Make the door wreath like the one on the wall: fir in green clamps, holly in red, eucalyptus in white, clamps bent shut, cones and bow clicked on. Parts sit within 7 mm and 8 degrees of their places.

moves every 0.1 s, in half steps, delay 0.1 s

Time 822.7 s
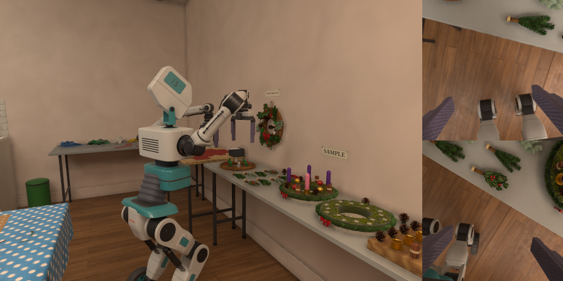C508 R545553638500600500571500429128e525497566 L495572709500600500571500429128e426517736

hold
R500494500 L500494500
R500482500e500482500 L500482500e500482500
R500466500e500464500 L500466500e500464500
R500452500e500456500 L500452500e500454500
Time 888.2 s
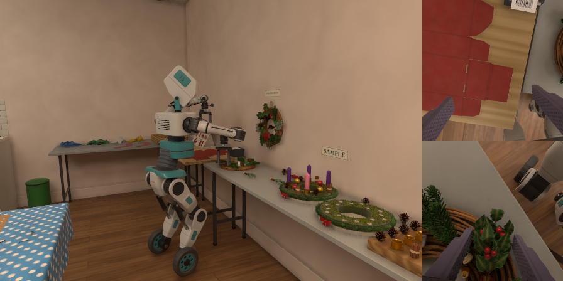C508 R522622773496599487406500533066e547552710 L485553865500600500564500423128e412505874

R500480502
R504460502
R519436487496490498500
R540424463488478497500e509452483
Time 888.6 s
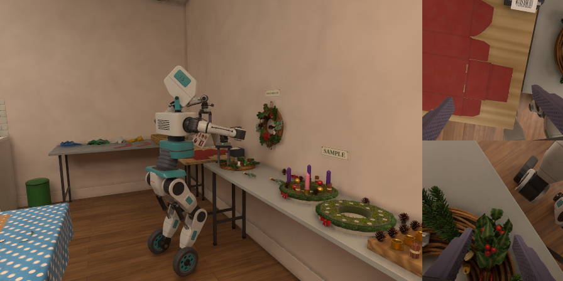C508 R522618773496599487406500533067e548551711 L485553865500600500564500423128e412505874

R559448430482466495500e506444466
R576482403476456496503e500450446
R581498390474452498500e494468438
R583500390474454498500e490470439
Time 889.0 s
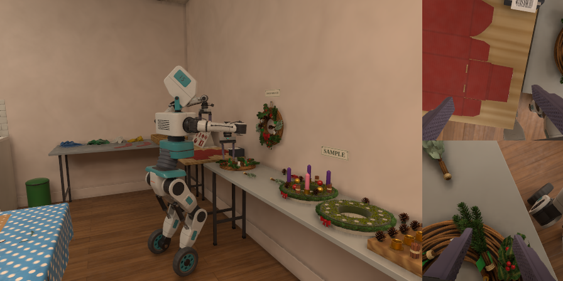C508 R534607759504597475401506509067e548540703 L485553865500600500564500423128e412505874

R581500392474454498500e488472435
R581502394476456500500
R579510396478460501500
R572520405480466503500
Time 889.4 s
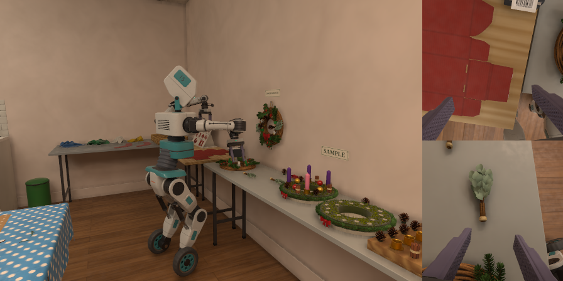C508 R550607739514591462403506478070e545535688 L485553865500600500564500423128e412505874

R550528434486478503500
R530530464
R513520487498498498500
R504508496
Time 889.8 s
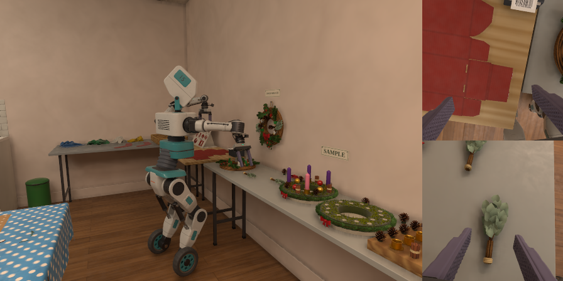C508 R564613721520587455409500458070e541537678 L485553865500600500564500423128e412505874

hold
hold
R505516488
R512532471
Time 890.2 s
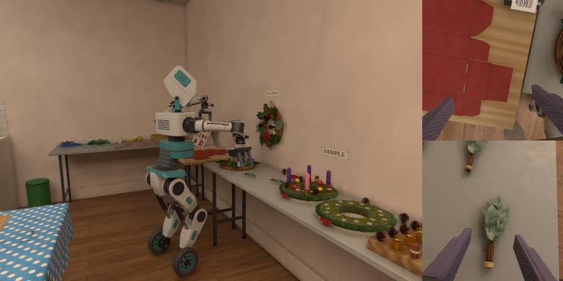C508 R564614720521587455409500458070e541537678 L485553865500600500564500423128e412505874

R519546455
R523554448
R521546452
R516530463502500500496
